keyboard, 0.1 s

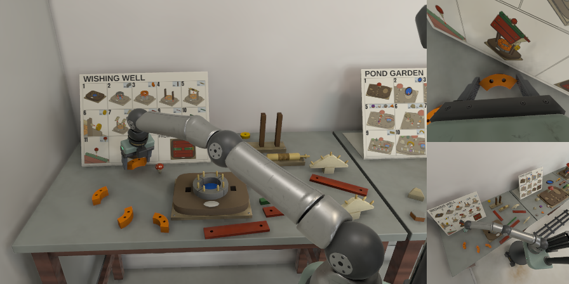R -295 672 1069, -21 93 30, 82 0 57, 80. Camera 1611, 0 48 88, 100 1 0

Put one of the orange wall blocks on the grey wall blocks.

> d2 r1 s1 x13
